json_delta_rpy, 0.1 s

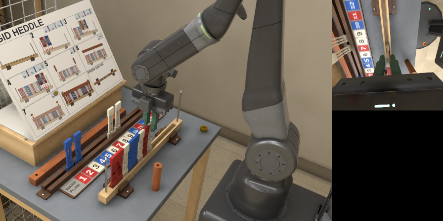R 407 -7 133, 0 0 -100, -100 1 0, 14. Base. Camera -11 744 801, 36 -73 -58, -86 -50 9

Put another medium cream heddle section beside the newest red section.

{"arm": {"grip": 0.20}}
